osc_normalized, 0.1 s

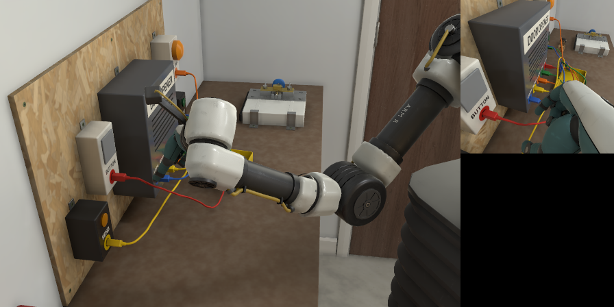R 559 -330 220, 50 -29 -82, -50 -87 0, 26, tips 15 19 125, 15 76 125, 6 44 74, -10 41 66, -21 39 60. Base. Camera 707 477 700, -29 -82 -49, -94 35 -2

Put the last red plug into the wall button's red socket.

done
